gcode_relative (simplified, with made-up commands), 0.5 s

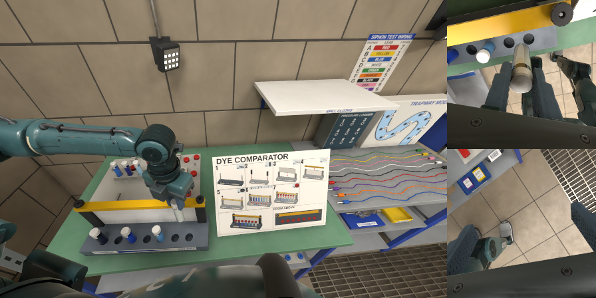R 201 -369 864, 33 1 -94, -2 -100 -1, 110. L 318 214 1033, -1 1 -100, -12 -99 -1, 24. Base. Head 15 40. Camera 112 22 1438, 74 20 -64, 26 -97 0

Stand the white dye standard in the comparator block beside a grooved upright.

T2 G91 G1 X0.3 Y-10.0 Z-72.7 A0.0 B0.1 C-0.7 S0.0
